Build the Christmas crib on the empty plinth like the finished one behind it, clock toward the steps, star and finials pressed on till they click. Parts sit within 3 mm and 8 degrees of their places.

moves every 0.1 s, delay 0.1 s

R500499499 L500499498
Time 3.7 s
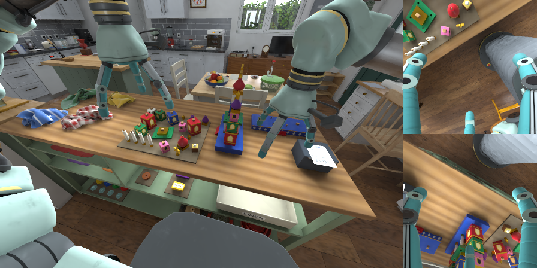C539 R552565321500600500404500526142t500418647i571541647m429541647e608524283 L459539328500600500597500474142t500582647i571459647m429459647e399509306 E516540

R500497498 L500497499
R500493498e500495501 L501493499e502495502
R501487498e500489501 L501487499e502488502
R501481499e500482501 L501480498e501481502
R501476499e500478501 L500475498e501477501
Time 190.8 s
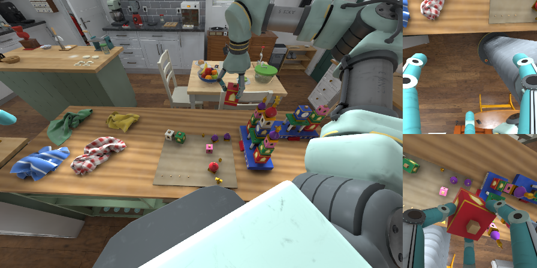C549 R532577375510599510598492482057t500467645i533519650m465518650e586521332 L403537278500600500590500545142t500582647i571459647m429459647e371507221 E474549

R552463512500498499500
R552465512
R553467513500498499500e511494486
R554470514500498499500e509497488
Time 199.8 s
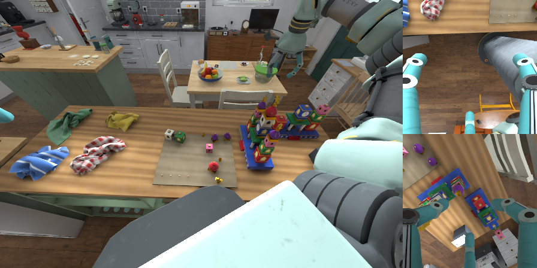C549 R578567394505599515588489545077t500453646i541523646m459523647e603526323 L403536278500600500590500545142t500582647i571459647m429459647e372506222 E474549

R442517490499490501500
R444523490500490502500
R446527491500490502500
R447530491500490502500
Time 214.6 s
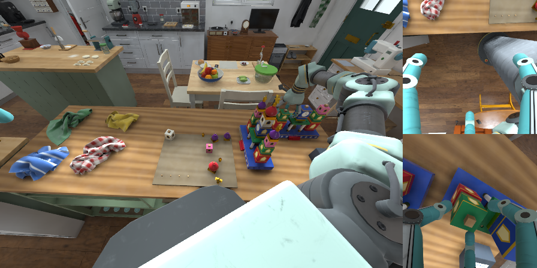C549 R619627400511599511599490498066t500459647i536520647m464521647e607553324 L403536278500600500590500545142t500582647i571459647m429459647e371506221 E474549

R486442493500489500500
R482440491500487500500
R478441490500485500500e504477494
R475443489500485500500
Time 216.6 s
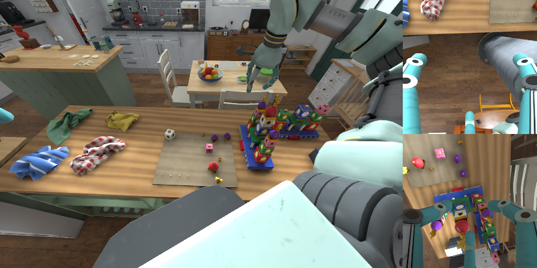C549 R552572375497599515566491574066t500459647i536520647m464521647e606530322 L403536278500600500590500545142t500582647i571459647m429459647e372506222 E474549

R465548486500485501500
R468550487500485501500
R469550487500485501500e485513515
R470550487500485501500
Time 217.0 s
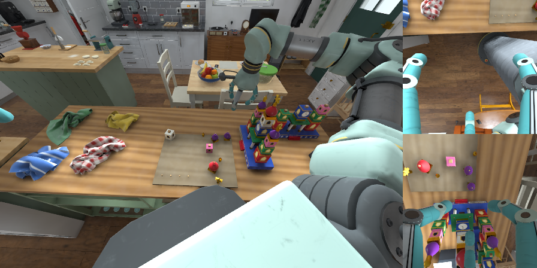C549 R537589370494599513551492586066t500459647i536520647m464521647e602535327 L403536278500600500590500545142t500582647i571459647m429459647e372506222 E474549

R470550487500486501500
R470551487500486500500
R470551488500485500500
R470551489500485501500
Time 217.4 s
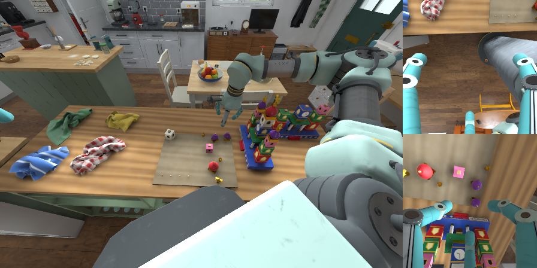C549 R525611365492599511532492595066t500459647i536520647m464521647e595541333 L403536278500600500590500545142t500582647i571459647m429459647e372506222 E474549

R473550489500485501500
R477548490500486501500
R482543491500486501500
R486538493500488500500
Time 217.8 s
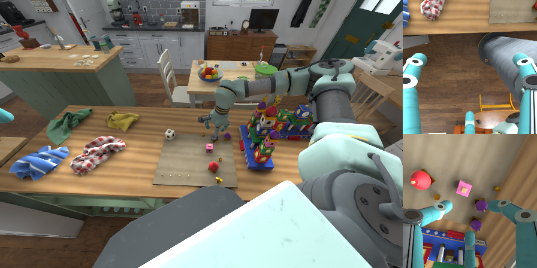C549 R514630361489599509513493599066t500459647i536520647m464521647e586549339 L403536278500600500590500545142t500582647i571459647m429459647e372506221 E474549

R491530496500492500500
R495523497
R499513498
hold
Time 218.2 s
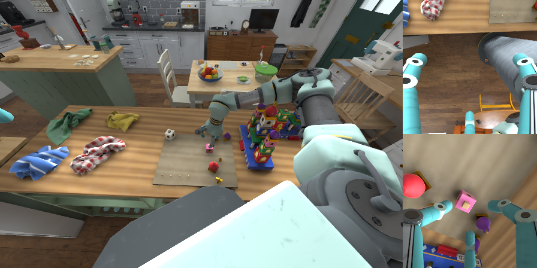C549 R510643359488599507501493600066t500459647i536520647m464521647e580556342 L403536278500600500590500545142t500582647i571459647m429459647e372506221 E474549

R500499499
hold
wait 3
R501499500
hold
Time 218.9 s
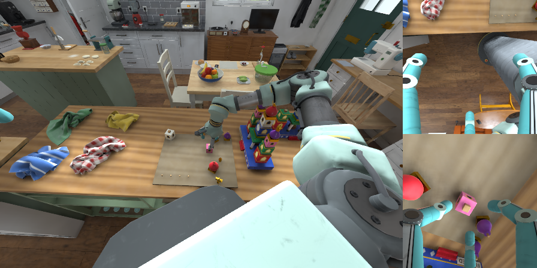C549 R510645359488599507501493600066t500459647i536520647m464521647e580557342 L403536278500600500590500545142t500582647i571459647m429459647e372506221 E474549

hold
hold
R501510499
R501521499
R501528499
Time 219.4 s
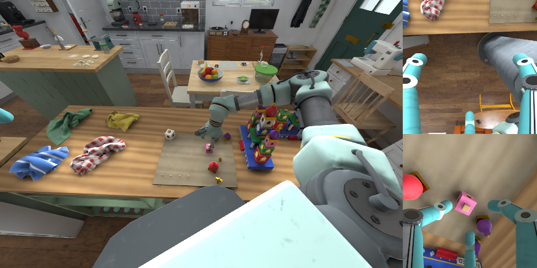C549 R510646359488599507501493600066t500459647i536520647m464521647e580558342 L403536278500600500590500545142t500582647i571459647m429459647e372506221 E474549

R500527499
R501522499
R501516498
R500508499
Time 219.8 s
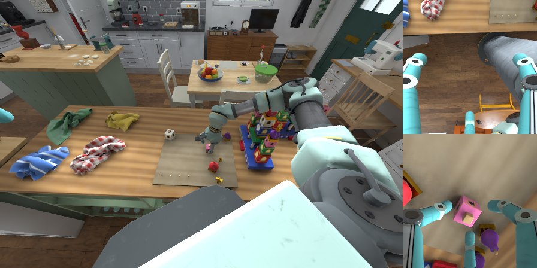C549 R510656359488599507501493600066t500459647i536520647m464521647e578564342 L403536278500600500590500545142t500582647i571459647m429459647e372506221 E474549

R500503498
hold
hold
hold
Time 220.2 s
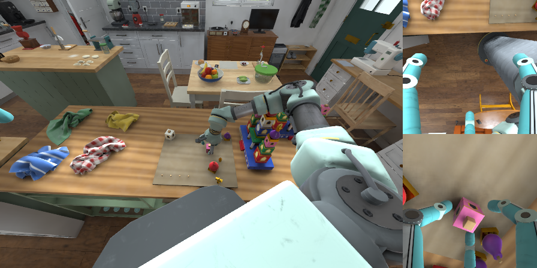C549 R510659359488599507501493600066t500459647i536520647m464521647e577565342 L403536278500600500590500545142t500582647i571459647m429459647e372506221 E474549

Rt500510500i491495500m509495500
Rt500512500i491495501m509495501
Ri491495501m509495501
Rt500505500i490494500m510494500
Ri490494499m510494499
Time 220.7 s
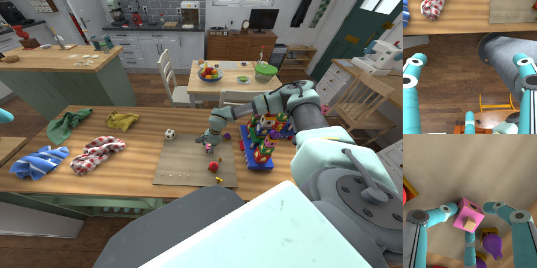C549 R510659359488599507501493600047t500470647i528516647m472516647e577565342 L403536278500600500590500545142t500582647i571459647m429459647e372506221 E474549

hold
Ri488494498m512494498
Rt500503499i487495497m513495497
Rt500504499
Rt500505498
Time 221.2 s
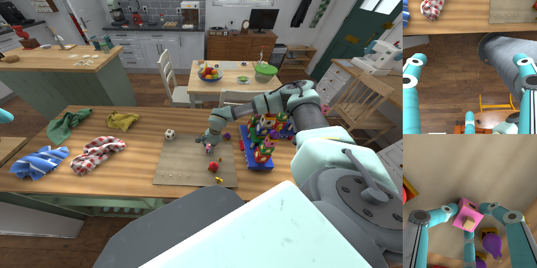C549 R510658359488599507501493600039t500470647i524512649m476512649e577565342 L403536278500600500590500545142t500582647i571459647m429459647e372506221 E474549

Rt500506498
Rt500507497
hold
R501497499
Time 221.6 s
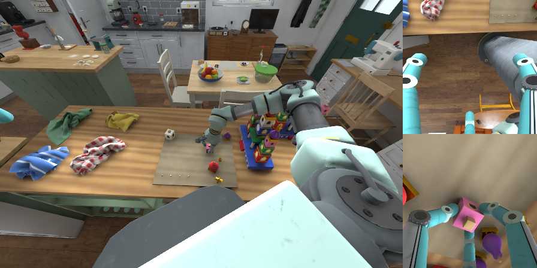C549 R510658359488599507501493600038t500471647i524512649m476512649e577565342 L403536278500600500590500545142t500582647i571459647m429459647e372506221 E474549

R501484499500501501500
R502469500500503501500
R504452501500507500500
R507443501500511500500e511467498
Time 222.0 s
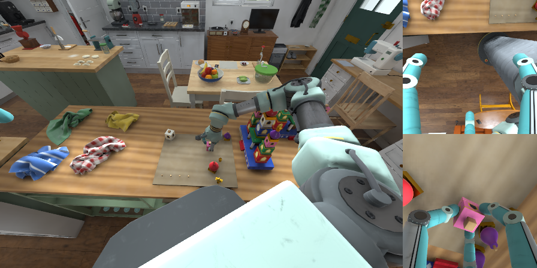C549 R511652359488599507504493600038t500472646i524512649m476513649e579562341 L403536278500600500590500545142t500582647i571459647m429459647e372506221 E474549

R511438503500514500500e516466494
R516438504500514500500e519468491
R520439506500514500500
R524441508500514499500
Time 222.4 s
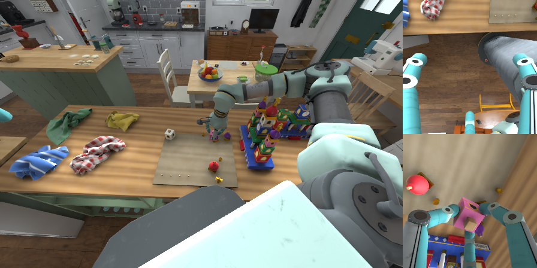C549 R515629361489599510521493598038t500472646i524512649m476513649e586550339 L403536278500600500590500545142t500582647i571459647m429459647e372506221 E474549

R527444509499514499500
R530445510500514500500
R532445510500514500500
R533446510500515500500
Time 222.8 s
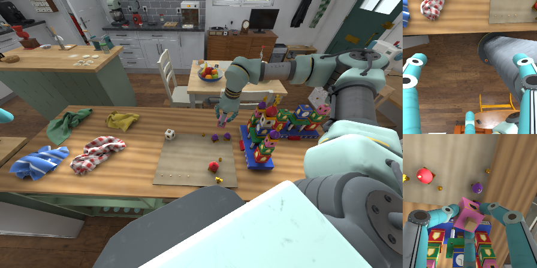C549 R524611364491599511536493593038t500472646i524512649m476513649e595541333 L403536278500600500590500544142t500582647i571459647m429459647e372506221 E474549

R532446511500515499500
R532447511500514499500
R532447511500514499500
R533447511500514499500
